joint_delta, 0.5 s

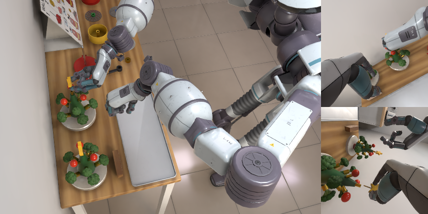R joints 95 52 -82 110 15 -23 -11, 845 -104 249, 94 -3 -34, 5 100 5, 10, tips 22 36 153, 23 78 155, 9 55 79. L joints 127 39 -107 119 56 -73 89, 691 50 234, 0 0 -100, -100 -1 0, 21, tips 21 -29 153, 23 -87 154, 9 -54 93. Torso joints 469. Base. Camera 788 673 1279, -20 -49 -85, -96 26 8

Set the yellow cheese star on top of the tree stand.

R438495554496414515514490t501508498i501491498m500500501 L500500500499502500500501t500500500i500500500m500500500 B500500500
